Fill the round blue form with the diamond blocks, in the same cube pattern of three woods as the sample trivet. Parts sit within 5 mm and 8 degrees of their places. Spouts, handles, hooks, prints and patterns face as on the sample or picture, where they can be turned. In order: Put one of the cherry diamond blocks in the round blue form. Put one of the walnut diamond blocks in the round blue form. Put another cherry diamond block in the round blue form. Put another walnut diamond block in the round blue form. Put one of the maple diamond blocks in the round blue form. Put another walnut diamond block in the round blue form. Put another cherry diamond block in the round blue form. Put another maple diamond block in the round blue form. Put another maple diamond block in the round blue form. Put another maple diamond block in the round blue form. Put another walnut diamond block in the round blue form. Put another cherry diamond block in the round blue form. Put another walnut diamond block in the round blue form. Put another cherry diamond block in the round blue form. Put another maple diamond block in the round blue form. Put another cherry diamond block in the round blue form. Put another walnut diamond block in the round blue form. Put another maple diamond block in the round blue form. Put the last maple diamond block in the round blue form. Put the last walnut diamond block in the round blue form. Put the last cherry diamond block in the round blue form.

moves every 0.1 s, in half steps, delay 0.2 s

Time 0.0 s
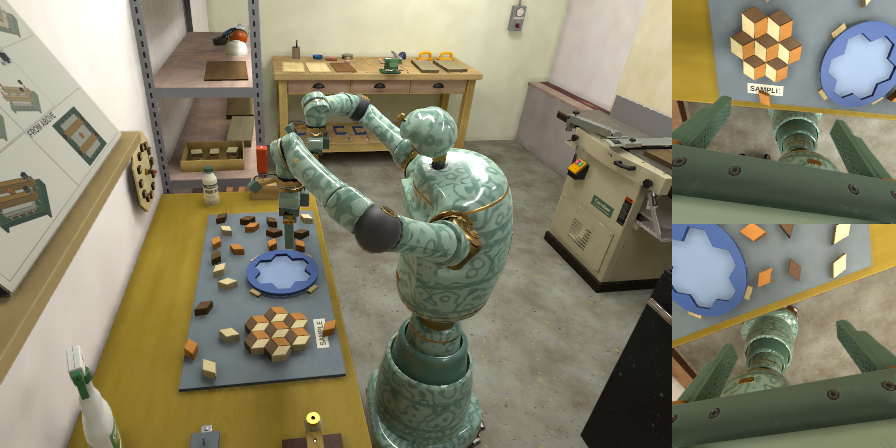C531 R489666595500600501498499600110e525628655 L478661492501600500499500600110e525623441

hold
R502496501 L502496501
R503486499e505484498 L502486501e507478503
R504472500e510468497 L504472500e513462505
R504460500e512456496 L506460500e515452506
R504454500499500502500e513450494 L504454500e514448508
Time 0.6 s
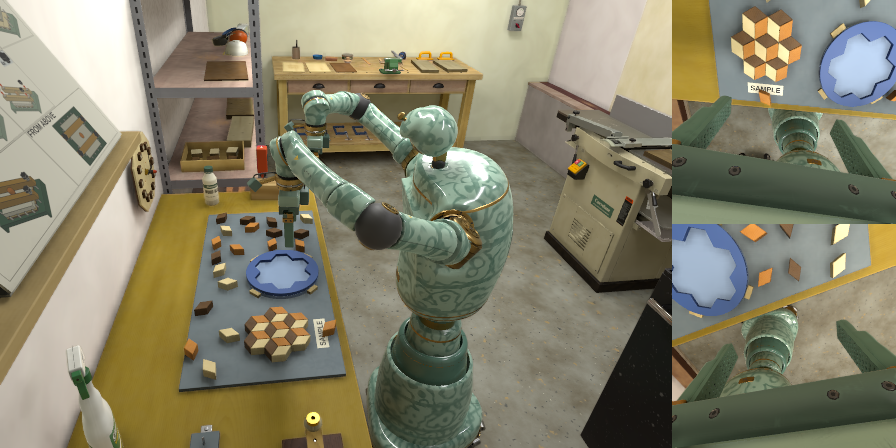C531 R489664595500600501498499600110e526627655 L477659492501600500499500600110e526621441

R500446500e514446493 L500446500499500502500e515442510
R500452500e511450494 L500450500e511448509
R502454501e509452493 L502454501e510452508
R502460501e509456495 L502460501e508458507
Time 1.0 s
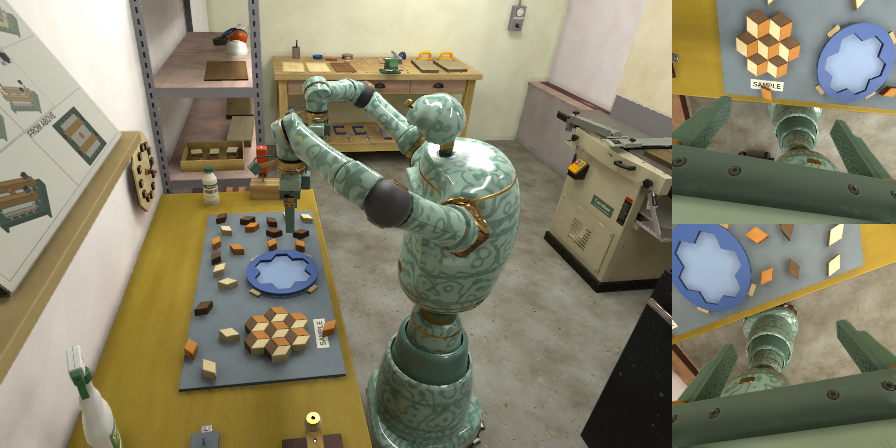C531 R489654595499600500498500600110e529616654 L478648492500600500499500600110e529609443

R500464500e508458497 L500464500e507462505
R500462500e506458496 L500462500e507460505
R500458500e507454494 L500458500e506456507
R502458501e507454494 L502458501e506456507
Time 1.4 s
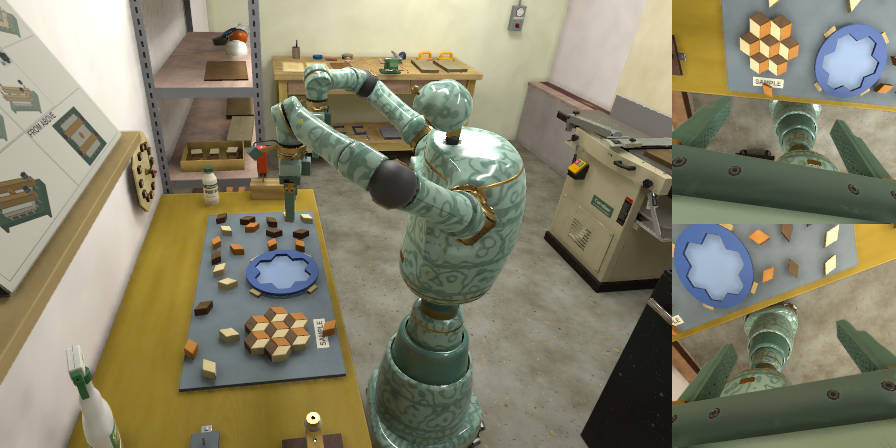C531 R489645595500600500498500600110e531606653 L478640492500600500499500600110e531600445

R502458501e507454494 L502458501e506456507
R500458500e507456494 L500458500e506458507
R500462500e504460495 L500464500e505462504
R500462500e504460495 L500462500e505460504
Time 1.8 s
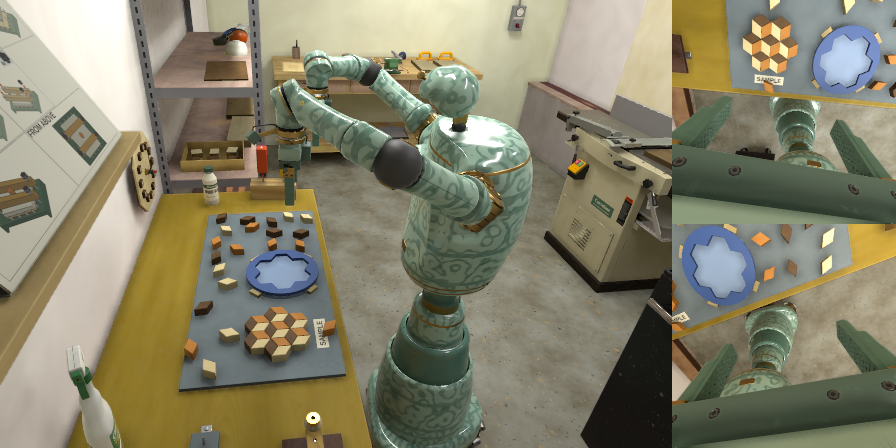C531 R489636596500600501498499600110e532596652 L478630492500600500499500600110e532590447

R500460500e504456495 L500460500e504458506
R501460498e504456495 L500460500501500498500e504458506
R501460498e504456495 L500460500e502460505
R500464500e503456497 L500464500e503462503
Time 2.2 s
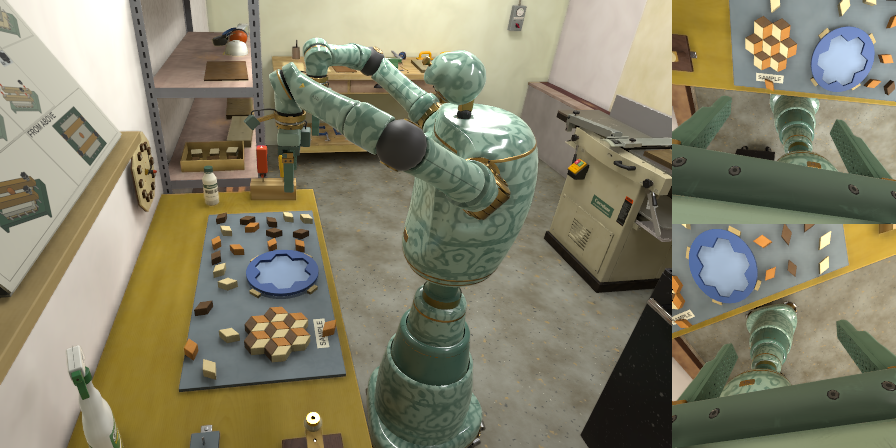C531 R489627596500600500498500600110e533587651 L478622492500600500499500600110e533581448

R500474500e503462499 L500474500e503466499
R500486500 L500486500e501480498
hold
hold
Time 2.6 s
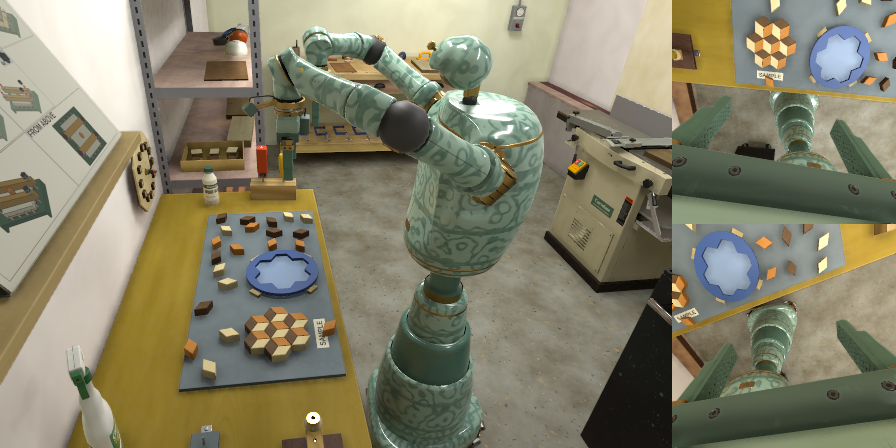C531 R489621595500600500498500600110e534578651 L478616492501600500499500600110e533573449

hold
R502496501500500500500
hold
B500500502
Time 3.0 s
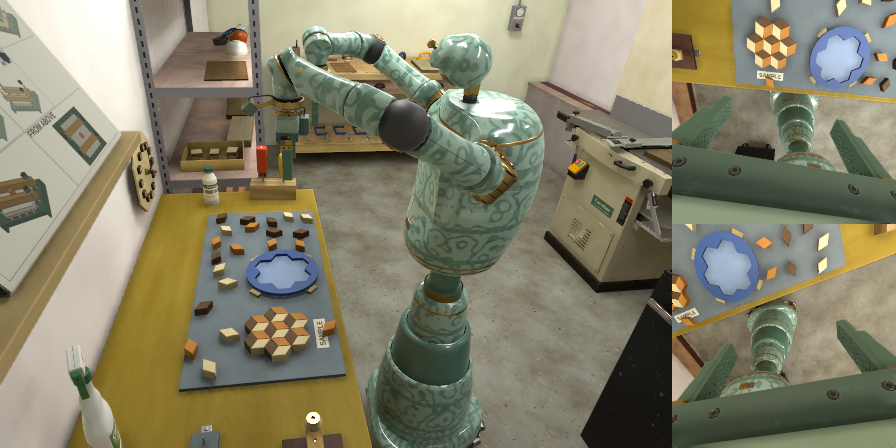C531 R489621595500600500498500600110e534577651 L477616492501600500499500600110e533572449

B500499507
B500497515
B500495524
B501493533
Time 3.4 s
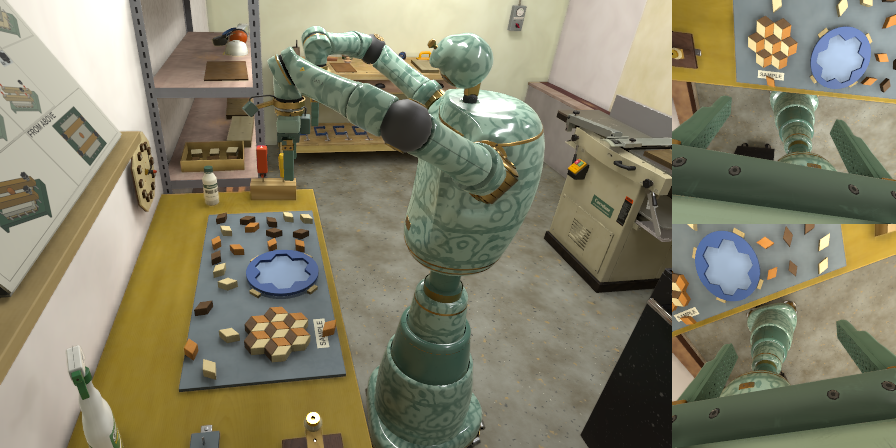C531 R488621594500600500497500600110e533577650 L478616491501600500497500600110e534572448

B501492541
B501491549
B501490556
B502488562
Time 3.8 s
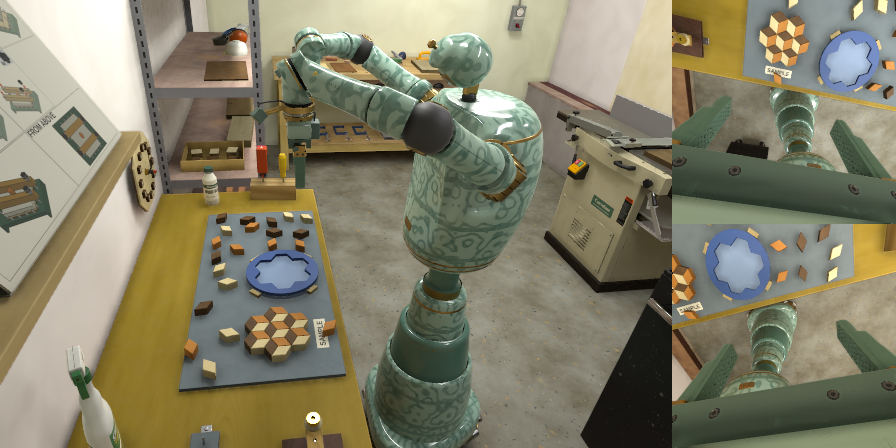C531 R483621585500600500486500599110e523577647 L484616481501600500487500599110e543572445

B502487567
B502486571
B502486575
B502485579
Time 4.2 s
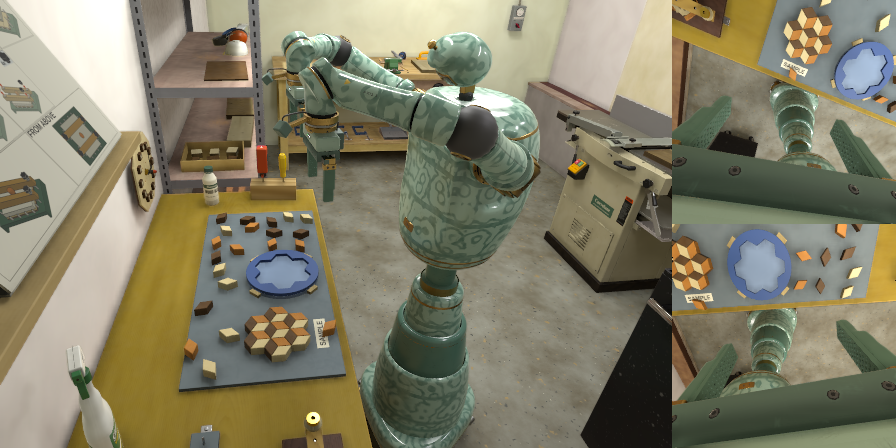C531 R476621568500600500467500594110e505577636 L498616466501600500468500595110e562572442

B502485581
B502484582
B503484582
B503485581
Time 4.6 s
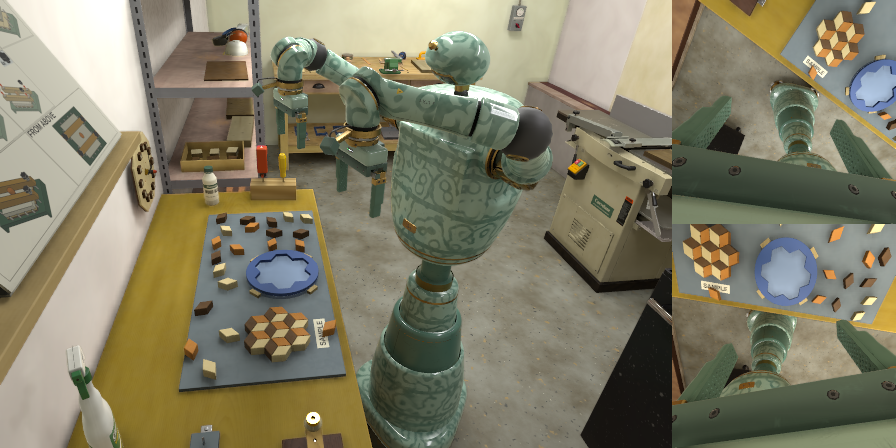C531 R473621545500600500446499584110e485577618 L518616451501600501446500584110e586572443

B502485580
B502485577
B502486573
B502487568
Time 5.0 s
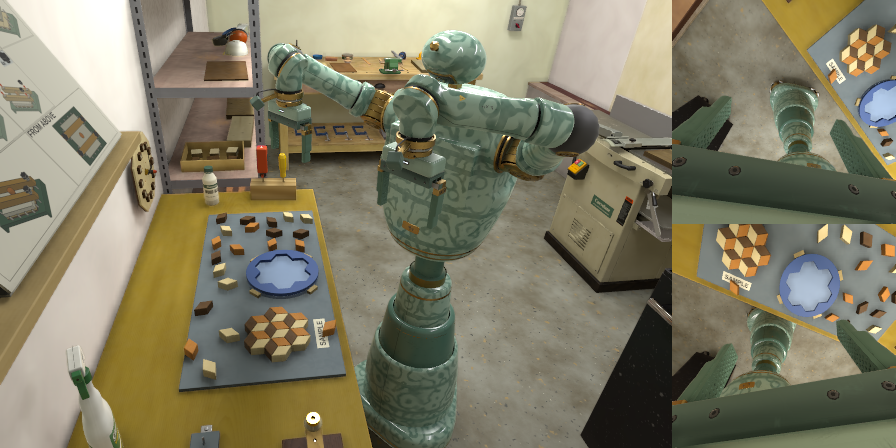C531 R476621521500600500427499568110e469577595 L542616441500600501427500569110e610572450

B501488563
B501489558
B501491551
B501492543
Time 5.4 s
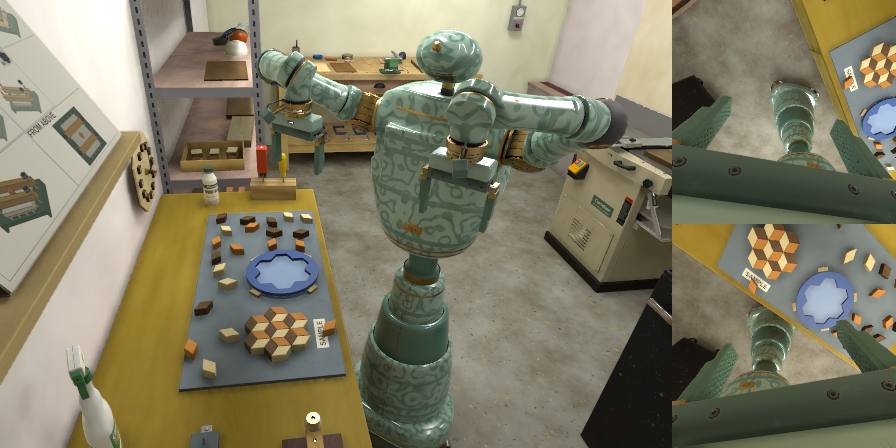C531 R482621503500600500415500552110e461577573 L563616438500600501415500553110e628572460

B501493535
B501495527
B500497519
B500498510
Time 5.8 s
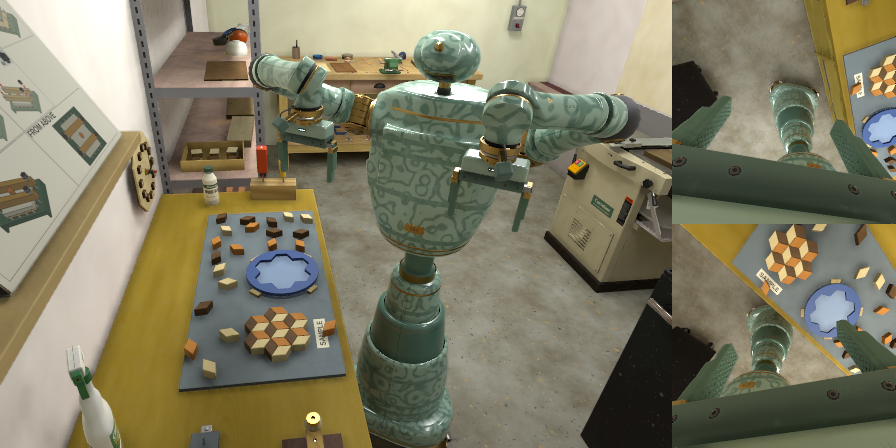C531 R488621492499600500409499541110e457577558 L576615438500600501409500542110e639572469

hold
hold
hold
hold
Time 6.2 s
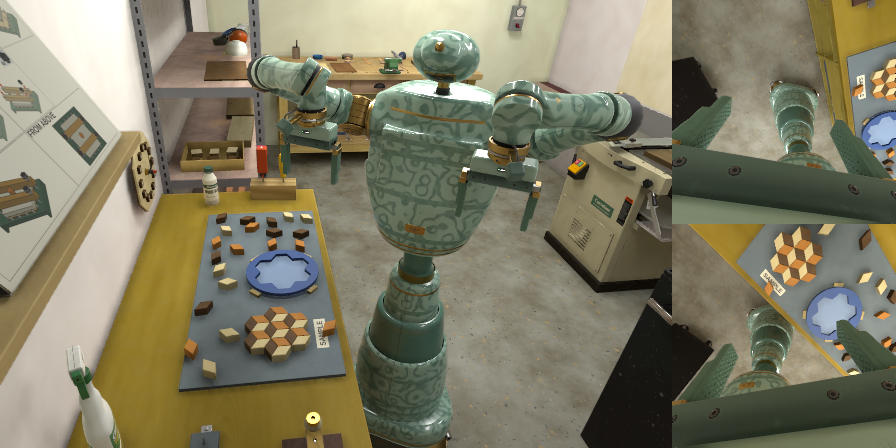C531 R489621490499600500408499539110e457577554 L579615438500600501408500539110e642572472

hold
hold
R502500501
R503504497499498497500
R507508494498496495500
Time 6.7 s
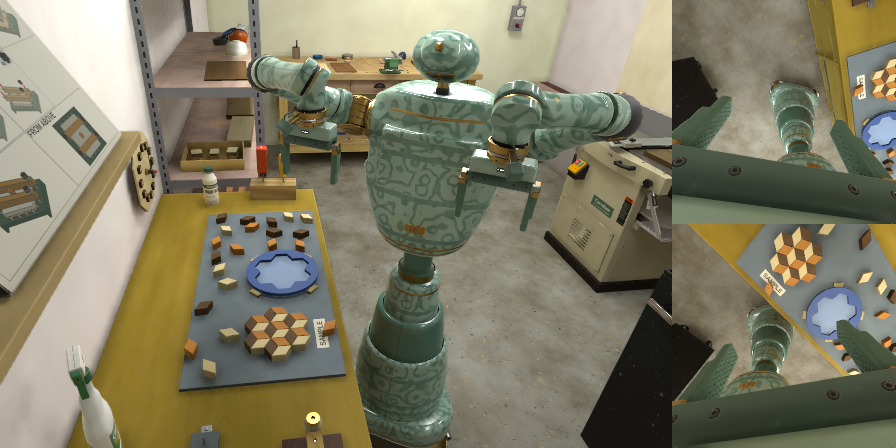C531 R489621490499600500408500539110e457577554 L579615438500600501408500539110e641572472

R512512492496496494500
R518516488493494491500
R522518483493492486500
R526522483492492484500e491522496
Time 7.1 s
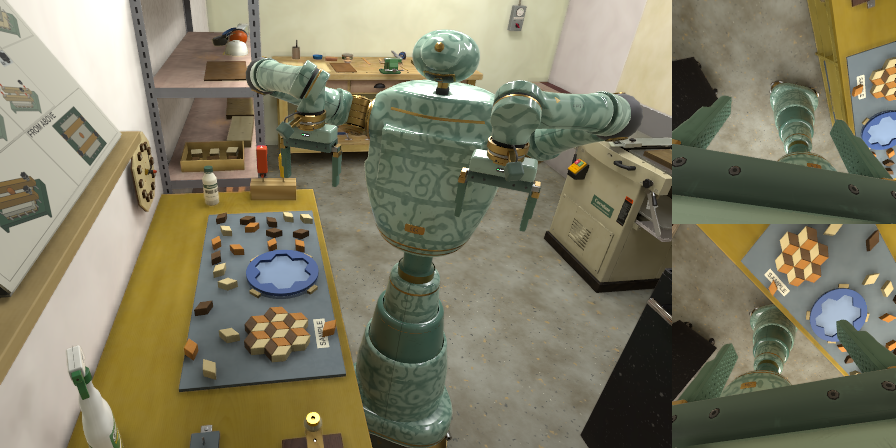C531 R491623489502600498407503537110e456579553 L579615438500600501408500539110e641572472

R532524480489492480500e490524498
R537526478487492478500
R542524476485492474500
R547522474483494472500
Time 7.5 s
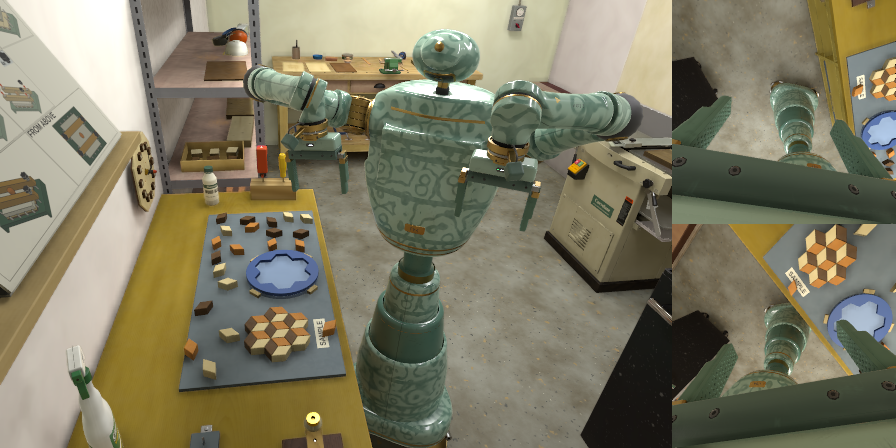C531 R496627485515599492406516530110e454583552 L579615438500600501408500539110e641572472

R552520474481496466500e488542497
R556514473481498462500
R556508473481500458500
R556500473479502455500
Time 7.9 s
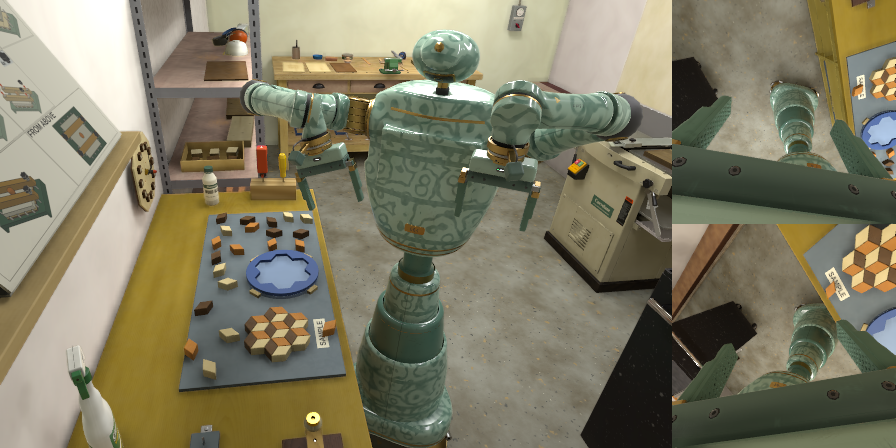C531 R507633479536592482411539523110e452593551 L579616438500600501408500539110e641572472

R553492472478508452500
R547482469478514448500e487558516
R538474470479518444500e487558523
R523466470480522442500e491564522
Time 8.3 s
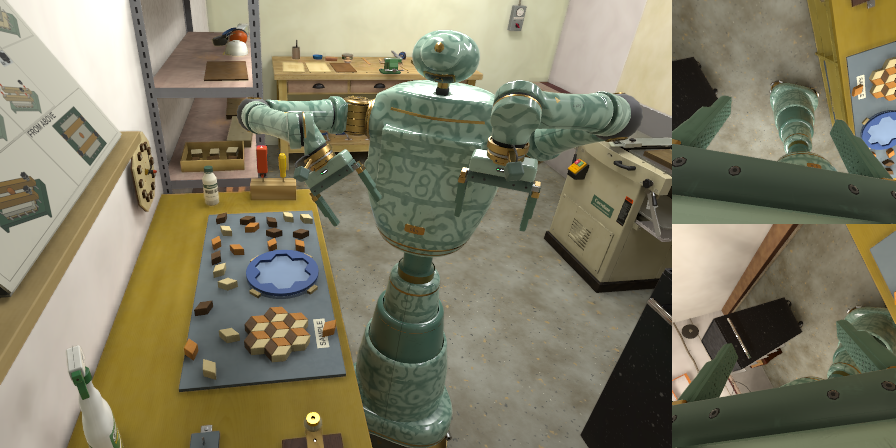C531 R519633473562572469429568516110e449605552 L579615438500600501408500539110e641572472

R506460468481526440500e491564529
R489454468482532439500e493562534
R469456470484538438500
R447458472486542438500
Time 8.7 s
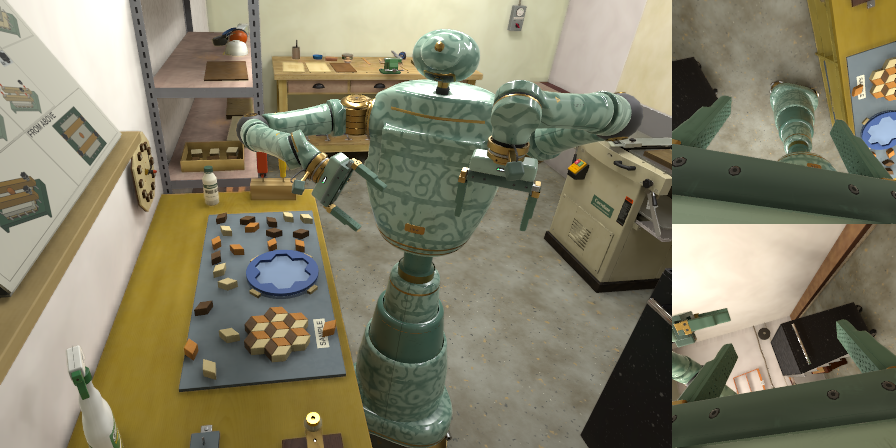C531 R524626466578536449466593513110e447617557 L579615438500600501408500539110e642572472

R424466474490548440500
R401476479493552439500
R380490486497556438500
R360510493503558434500e503544555
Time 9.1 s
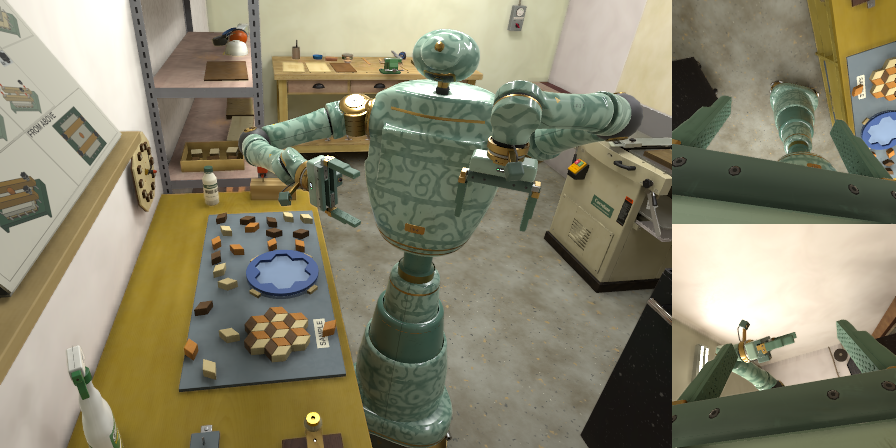C531 R514618460565496425514599507110e446630565 L579615438500600501408500539110e642572472

R341532503510562428500e506542554
R324566513522566420500e506534554
R322598523531566413500e506524550
R337624535533562412500
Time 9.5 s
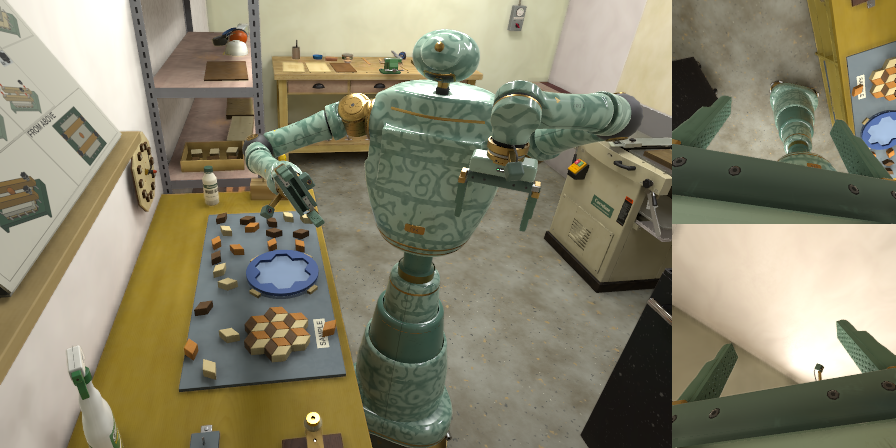C531 R484619458520477405559581493110e447639577 L579616438500600501408500539110e642572472

R359642549535558415500
R382652562536558417500
R404656578537558420500e505508524
R426656593537558424500e507510526
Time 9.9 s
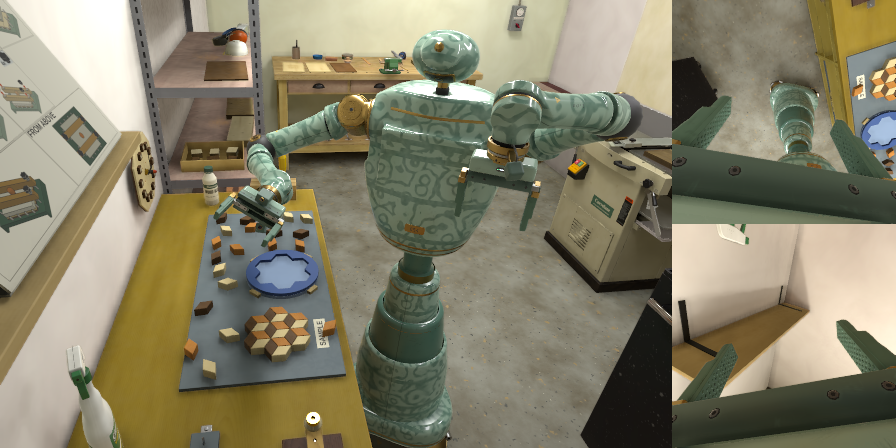C531 R450644465469505405589535472110e448643587 L579615438500600501408500539110e642572472

R444650607538560427500e505508526
R459636617536564428500e505506524
R467618625530570430500e508510523
R463592623522584431500e511516520
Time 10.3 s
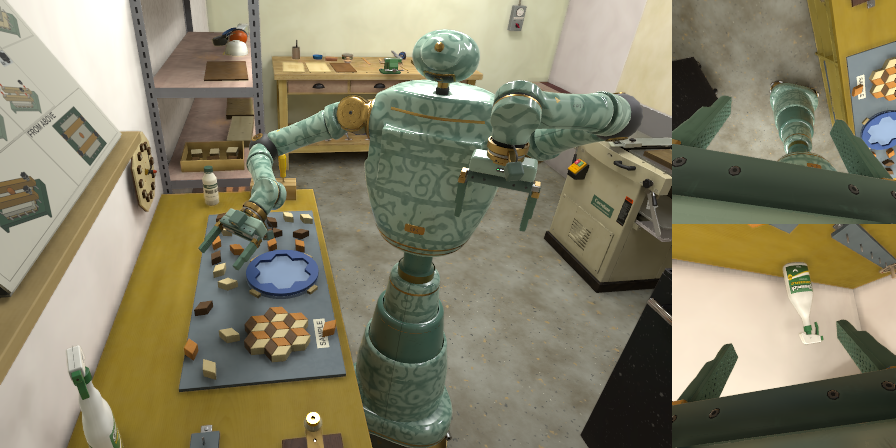C531 R432677484449552432579497439110e449644593 L579616438500600501408500539110e641572472

R451556610504598437500e516526515
R439522587490602451500e518532509
R431506574480598464500e520536508
R432502572477596471500e522536509
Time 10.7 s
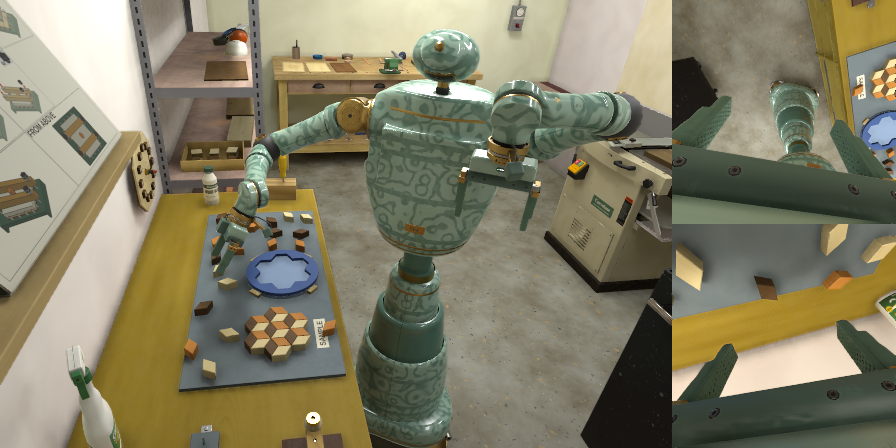C531 R423697510455584471523479405110e451647598 L579615438500600501408500539110e642572472

R436504578478594474500e522534509
R443508583480590475500e522530509
R453514589481586477500e523528512
R462520595483582478500e524526514
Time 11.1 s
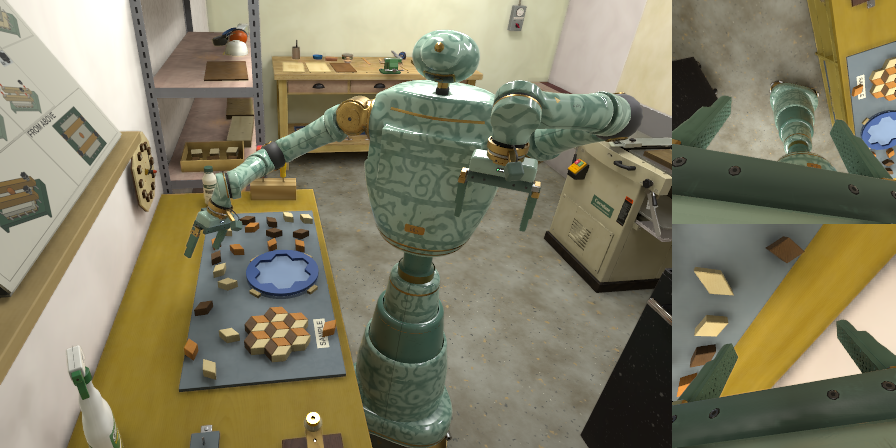C531 R409698526461591487451468419110e455654600 L579615438500600501408500539110e641572472

R472524596485580479500e524524516
R481524596489576478500e522522515
R488526592491570479500e520520515
R494528588490564481500e522518515
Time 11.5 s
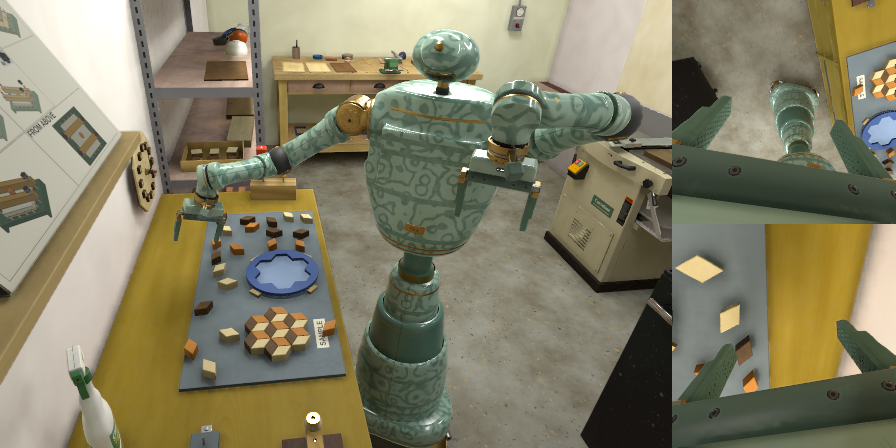C531 R401702546472596496409472468110e460660604 L579615438500600501408500539110e642572472

R500526584494560483500e522516515
R504524580496554483500e518514514
R510524571495548485500e518512514
R511520563496544488500e516510513
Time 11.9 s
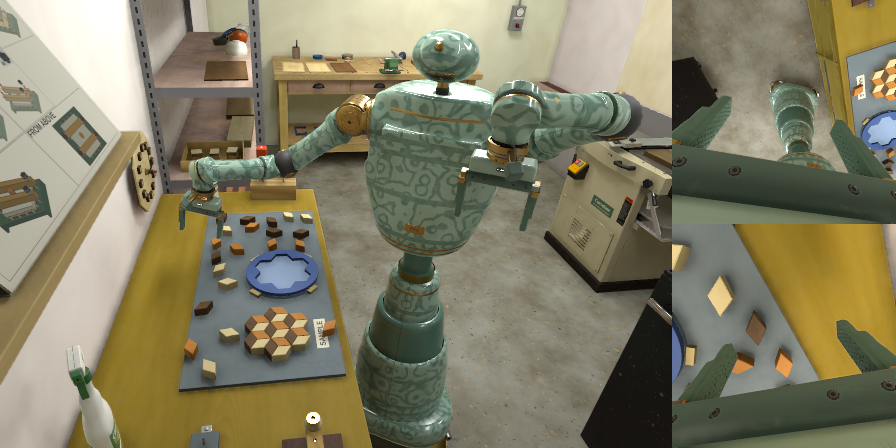C531 R399707565485599500402485517110e465664607 L579615438500600501408500539110e641572472

R510518554498538488500e513508512
R509514547499530491500e510506508
R510512539499524493500e510504508
R510508530500518494500e507502505
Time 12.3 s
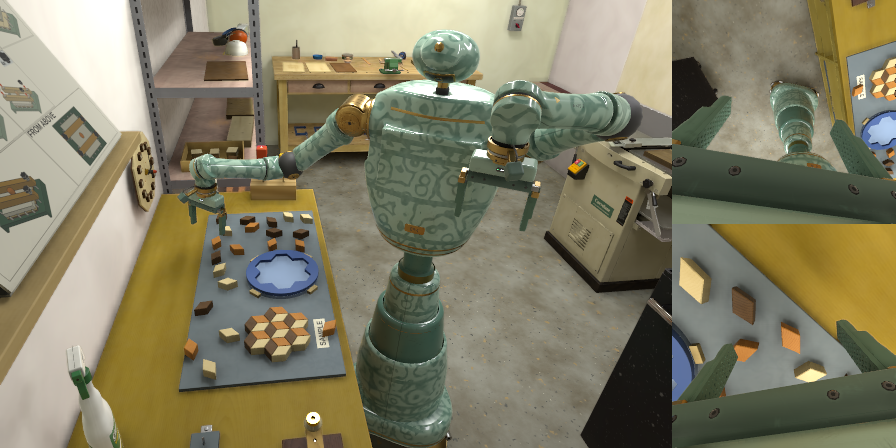C531 R401712579495600500412495548110e468666610 L579616438500600501408500539110e641572472

R505506519500512496500
R503504510501506498500
hold
R502498501500500500500
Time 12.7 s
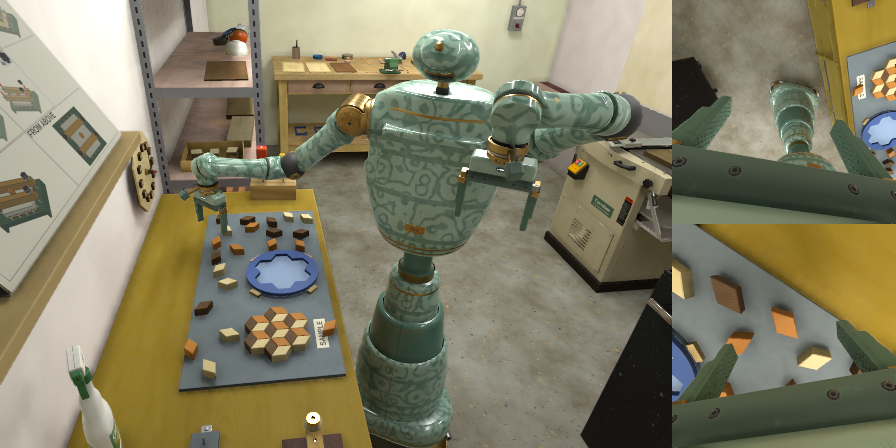C531 R403714586500600500420500560110e470667611 L579615438500600501408500539110e642572472

hold
hold
R502520501
R503540503500500500460
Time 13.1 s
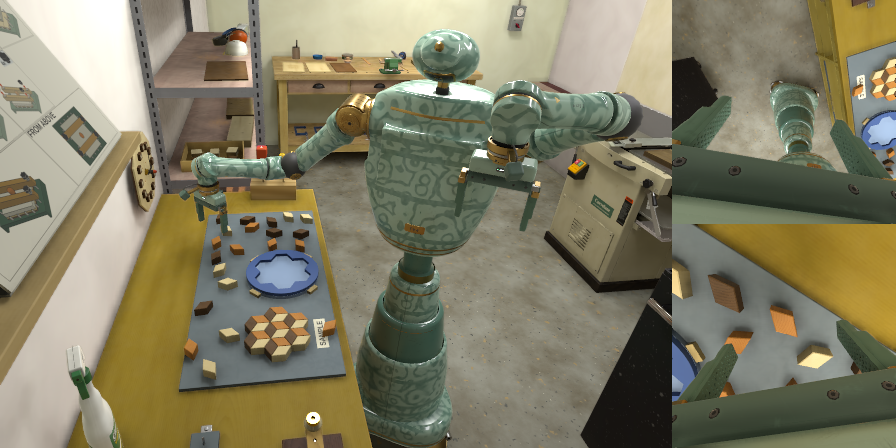C531 R403714586500600500421500561110e470667612 L579615438500600501408500539110e642572472

R505546504502500501460
R505540504504500500460
R503522503
R502506501
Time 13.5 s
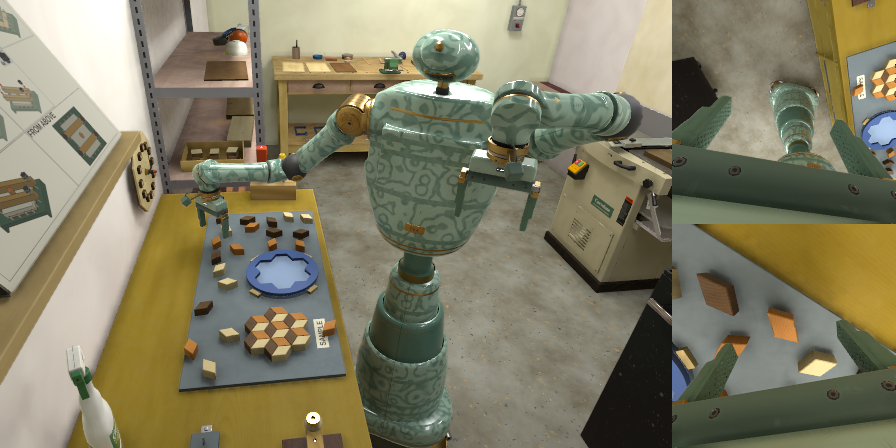C531 R404721587500600501421500561110e472668611 L579615438500600501408500539110e642572472

hold
R500500500500500500460
R500500500500500500468
R500498500
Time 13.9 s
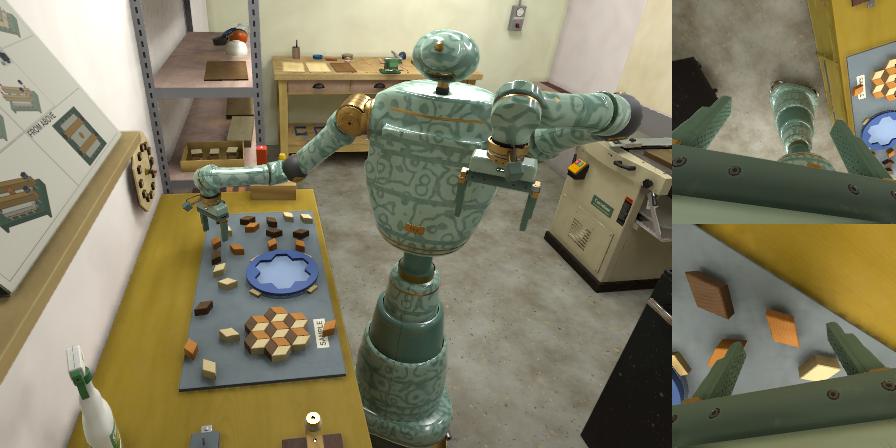C531 R404724587500600502421499561074e472669610 L579615438500600501408500539110e642572472

hold
hold
R502510501
R501522503
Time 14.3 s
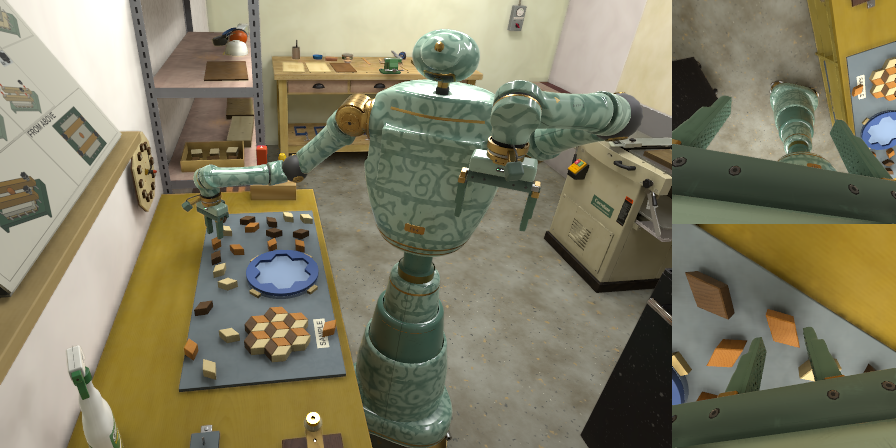C531 R404724587500600502421499561042e472669610 L579615438500600501408500539110e642572472

R502528501
R502526501499500502500
R502518501
R500506500500500500480
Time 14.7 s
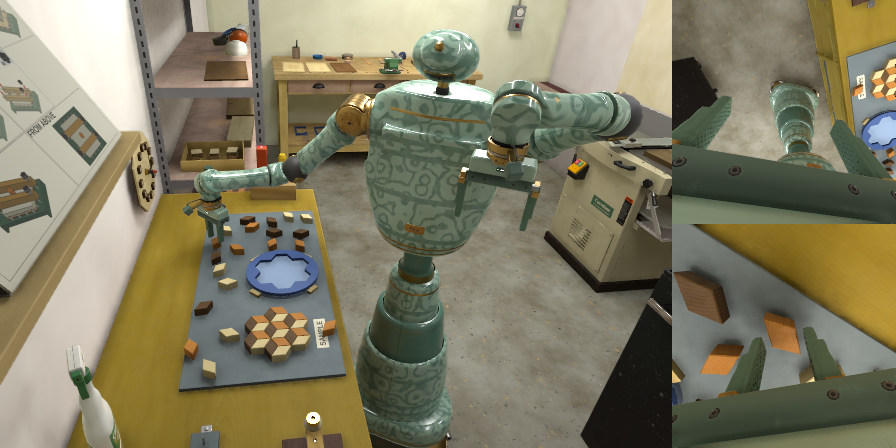C531 R404729587500600502421499561042e472669609 L579615438500600501408500539110e642572472

R498500499
hold
R500500500
hold
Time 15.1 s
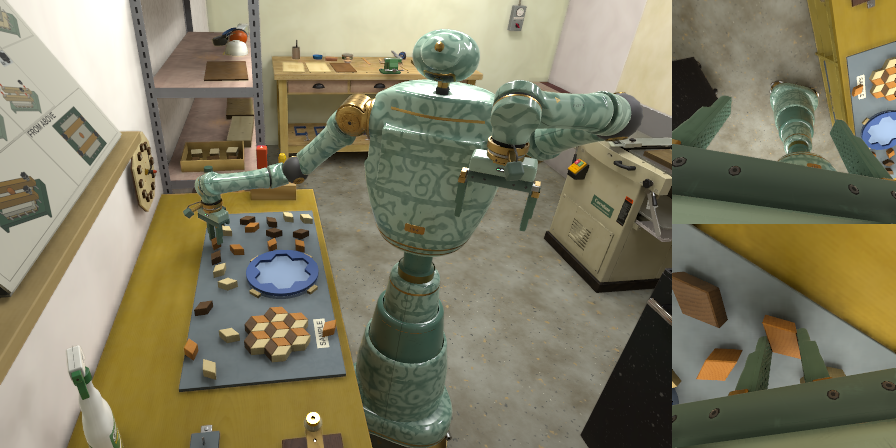C531 R404730587500600502421499561029e472670609 L579615438500600501408500539110e642572472

R500500500500500500491
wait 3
R502472501
R507444499500498500500
R525440493500488500500
R545450484500476500500
R573464475500462500500e541518527
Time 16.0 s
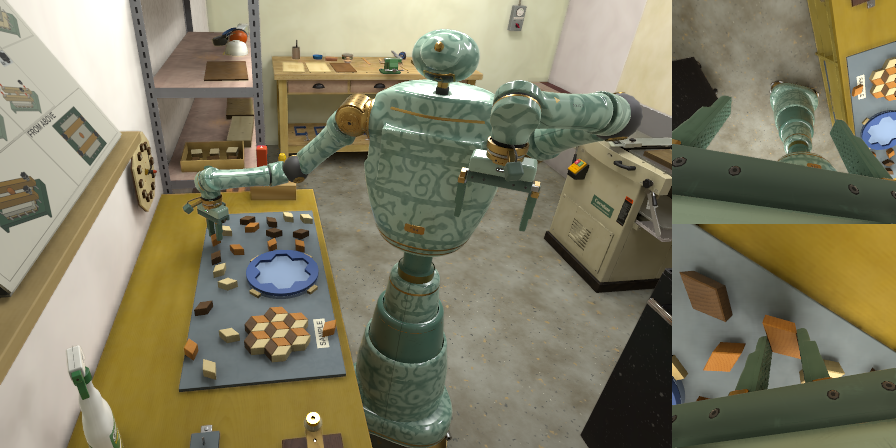C531 R405725587500600502420499561029e473669611 L579615438500600501408500539110e641572472

R595476467501452498500e550520531
R608488462501446498500e555518535
R613496460501442498500e554514533
R615500460499440497500e553510528
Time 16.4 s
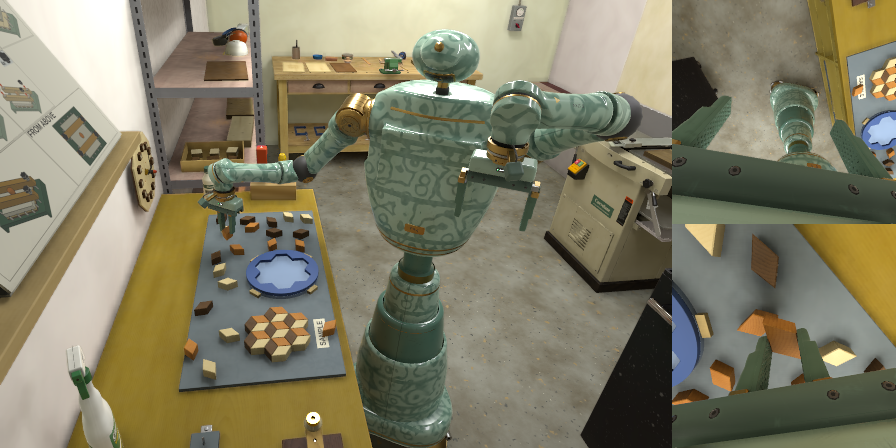C531 R419716582498600502408498538029e481672617 L579615438500600501408500539110e641572472

R618500459499440497500e550508525
R618502459501440498500e546508521
R616502459501440498500e540506514
R613502460501440498500e535506510
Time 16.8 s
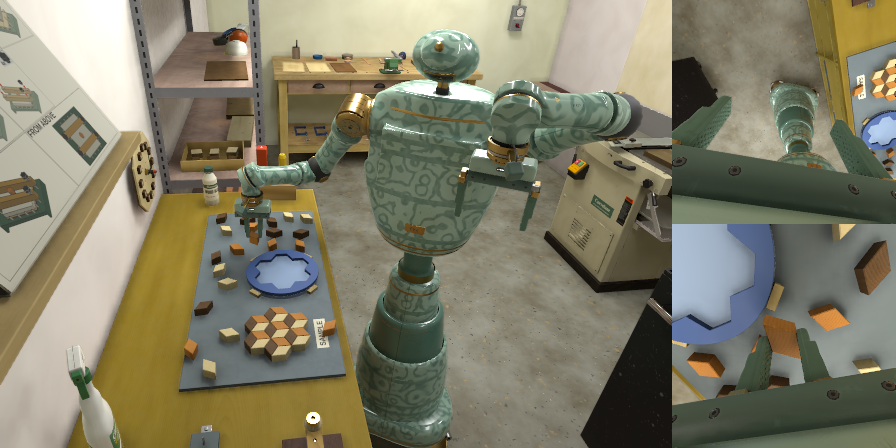C531 R443715573498600501400498496029e493675624 L579615438500600501408500539110e641572472

R611504461499444497500e532506506
R593506469499454497500e528508501
R571510475501464498500e524508495
R545514484501476498500e519508495
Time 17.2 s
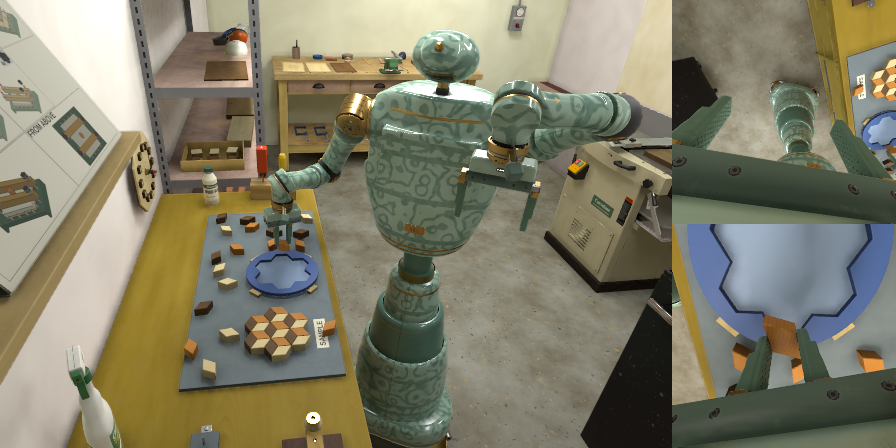C531 R467716564498600501411499454029e501676626 L579616438500600501408500539110e641572472

R525516491501486498500
hold
hold
hold
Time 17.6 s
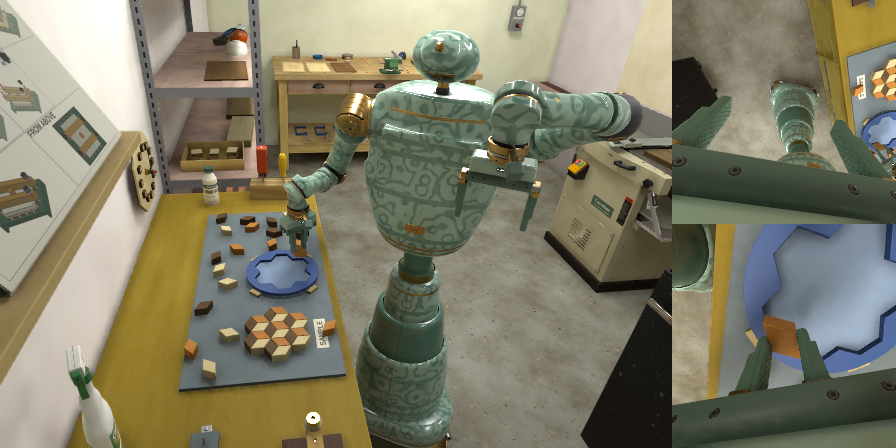C531 R478719561499600501421500438029e505678625 L579616438500600501408500539110e641572472

hold
R499510502
R501520503
R501528503498502499500
